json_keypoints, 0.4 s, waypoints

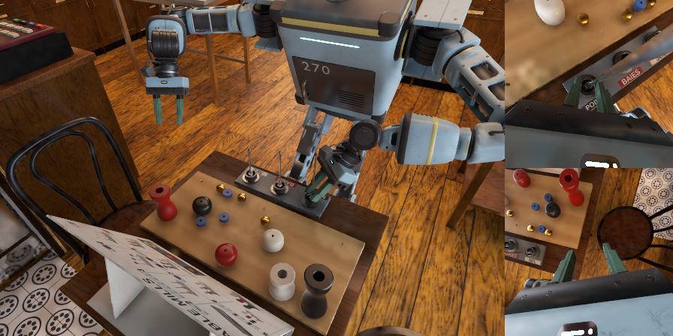R 503 -334 946, 43 21 -88, 43 -90 0, 51. L 442 103 813, 41 -41 -82, -70 -71 0, 26. Base. Camera 1007 301 1430, -61 -43 -66, -54 84 -5
{"right": {"points": [451.2, -359.2, 1051.4, 487.4, -302.0, 946.2, 518.1, -366.2, 945.9]}, "left": {"points": [393.3, 151.9, 910.6, 426.2, 86.8, 812.6, 458.7, 119.6, 812.6]}, "base": [0.0, 0.0, 0.000]}

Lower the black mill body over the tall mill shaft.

{"left": {"points": [394.8, 151.8, 1056.8, 427.7, 86.8, 958.7, 460.2, 119.6, 958.7]}, "base": [0.2, 0.2, 0.000]}
